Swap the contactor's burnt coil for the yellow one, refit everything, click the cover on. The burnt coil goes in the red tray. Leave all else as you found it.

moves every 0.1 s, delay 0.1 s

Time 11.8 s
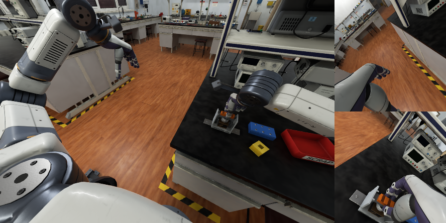C544 R568588338500600500544500590013t515531624i524559626m506559625r490540565l479539558e620552262 L458551368500600500456500410096t515512623i521394624m504394625r487393622l472396602e388553317

R500491500t503526490i497485495m499488495r500500497l501501498
R500482500i497485494m499488494l501501498
R499475499r500500497l501501498
R499470498m500488494r500500497l500500498
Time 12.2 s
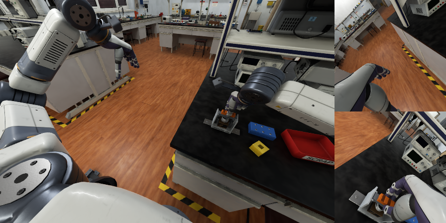C544 R568583338500600500545500590012t515532624i523559626m505559625r490540561l479540555e619549262 L458551368500600500456500410096t515512623i521394624m504394625r487393622l472396602e388553317

R497474495
R493489485r500501497l500500498
R487508475
R485525468
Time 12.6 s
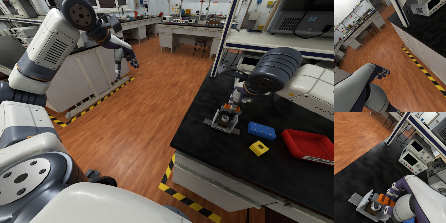C544 R566576334500600500544500590012t515532624i523559626m506559625r490541558l479540553e620546261 L458551368500600500456500410096t515512623i521394624m504394625r487393622l472396602e388553317

R484534467t503526490r499501499l500501499
R485538470
R488537476
R493534486r500501499
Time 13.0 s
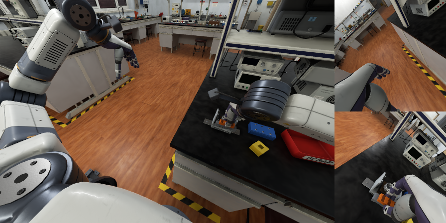C544 R560588322500600500544500590012t515532624i523559626m506559625r490542557l479541552e621551260 L458551368500600500456500410096t515512623i521394624m504394625r487393622l472396602e388553317

R497533493
R499525498
R500517499
R500509500
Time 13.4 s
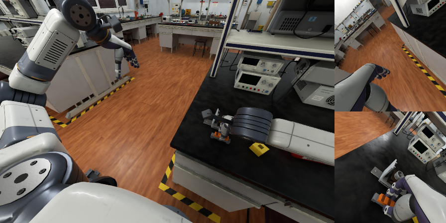C544 R558601318500600500545500590012t515532624i523559626m506559625r490543556l478541551e622558259 L458551368500600500456500410096t515512623i521394624m504394625r487393622l472396602e388553317

hold
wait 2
R500500500t501514496i499493498m500494498
Rt501500500i500499500m500499500
Rt500498500i500502500m500502500
